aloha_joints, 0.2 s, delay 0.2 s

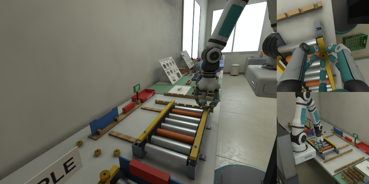R joints -25 13 145 0 22 -86, 338 132 105, 0 0 -100, -37 93 0, 34, tips 0 -25 146, 24 -8 147, 14 21 147, -15 20 147, -24 -8 147. Torso joints 717. Base. Camera 294 873 421, 50 -81 -31, -86 -50 -8
[-0.441, 0.234, 2.526, -0.002, 0.380, -1.504, 0.22, 0.000, -0.025, 0.146, 0.024, -0.008, 0.147, 0.014, 0.021, 0.147, -0.015, 0.020, 0.147, -0.024, -0.008, 0.147, 0.717, 0.000, 0.000, 0.000]

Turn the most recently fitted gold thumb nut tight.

[-0.443, 0.235, 2.526, -0.006, 0.378, -2.369, 0.22, 0.000, -0.025, 0.146, 0.023, -0.008, 0.147, 0.014, 0.021, 0.147, -0.015, 0.020, 0.147, -0.024, -0.008, 0.147, 0.717, 0.000, 0.000, 0.000]
